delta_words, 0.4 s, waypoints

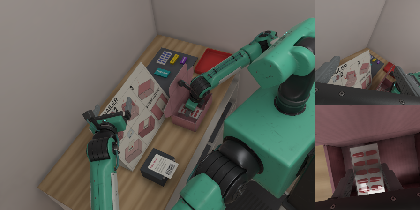R -1 1167 856, -26 96 14, 49 0 87, 55. L -266 787 626, 1 21 98, 98 -18 3, 110. Base. Camera 1232, -11 79 61, 99 14 0

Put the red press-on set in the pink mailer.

R left 2 down 45 away 1 tipaway 0 open 13 L right 0 tipaway 0 B500500500
